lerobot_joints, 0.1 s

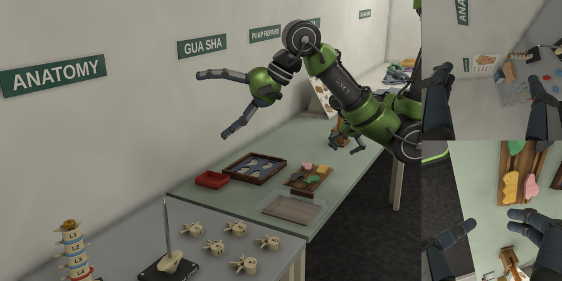R joints 35 -16 102 -18 -105 -23, 283 -411 109, 22 -20 -95, 95 -16 25, 48, tips 0 -33 130, 12 32 131, -12 32 131. L joints 17 5 135 0 -108 0, 568 372 505, 91 28 -32, -30 -10 -95, 126, tips 0 75 145, 12 -74 147, -12 -74 147. Torso joints 832. Base. Camera 292 1181 722, 32 -89 -33, -95 -32 -6
{"right_j1.pos": 35.4, "right_j2.pos": -16.0, "right_j3.pos": 101.8, "right_j4.pos": -18.0, "right_j5.pos": -105.4, "right_j6.pos": -23.4, "right_grip.pos": 38, "right_thumb_x.pos": 0.0, "right_thumb_y.pos": -33.1, "right_thumb_z.pos": 129.7, "right_index_x.pos": 11.5, "right_index_y.pos": 31.9, "right_index_z.pos": 130.6, "right_middle_x.pos": -11.5, "right_middle_y.pos": 31.9, "right_middle_z.pos": 130.6, "left_j1.pos": 17.4, "left_j2.pos": 5.3, "left_j3.pos": 134.7, "left_j4.pos": 0.5, "left_j5.pos": -108.4, "left_j6.pos": 0.0, "left_grip.pos": 100, "left_thumb_x.pos": 0.0, "left_thumb_y.pos": 75.2, "left_thumb_z.pos": 145.4, "left_index_x.pos": 11.5, "left_index_y.pos": -74.1, "left_index_z.pos": 146.5, "left_middle_x.pos": -11.5, "left_middle_y.pos": -74.1, "left_middle_z.pos": 146.5, "t1.pos": 832.2, "forward.pos": 0.0, "left.pos": 0.0, "turn_left.pos": 0.0}

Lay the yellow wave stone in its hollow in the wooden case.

{"right_j1.pos": 35.4, "right_j2.pos": -16.0, "right_j3.pos": 101.8, "right_j4.pos": -18.0, "right_j5.pos": -105.5, "right_j6.pos": -23.4, "right_grip.pos": 38, "right_thumb_x.pos": 0.0, "right_thumb_y.pos": -33.1, "right_thumb_z.pos": 129.7, "right_index_x.pos": 11.5, "right_index_y.pos": 32.0, "right_index_z.pos": 130.8, "right_middle_x.pos": -11.5, "right_middle_y.pos": 32.0, "right_middle_z.pos": 130.8, "left_j1.pos": 17.4, "left_j2.pos": 5.3, "left_j3.pos": 134.7, "left_j4.pos": 0.5, "left_j5.pos": -108.4, "left_j6.pos": 0.0, "left_grip.pos": 100, "left_thumb_x.pos": 0.0, "left_thumb_y.pos": 75.2, "left_thumb_z.pos": 145.4, "left_index_x.pos": 11.5, "left_index_y.pos": -74.1, "left_index_z.pos": 146.5, "left_middle_x.pos": -11.5, "left_middle_y.pos": -74.1, "left_middle_z.pos": 146.5, "t1.pos": 832.2, "forward.pos": 5.4, "left.pos": -1.1, "turn_left.pos": 0.0}
